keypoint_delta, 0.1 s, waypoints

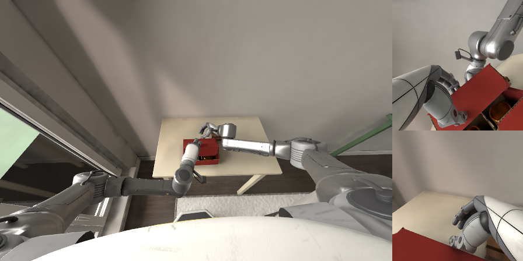R 39 732 518, -57 82 -9, -8 5 99, 24, tips 15 31 134, 25 72 136, 6 71 135, -11 44 71. L 5 650 359, 12 82 56, -18 58 -80, 45, tips 14 -20 134, 25 -81 136, 7 -80 136, -11 -44 71. Base. Head -6 53. Camera 799, 0 80 60, 100 0 0

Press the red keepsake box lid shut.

R501500500500500496499501505t499497500i500500500r500500500 L498528490504494511502496501t500501500i500501500m500500500r500500498 B500500500 E500499
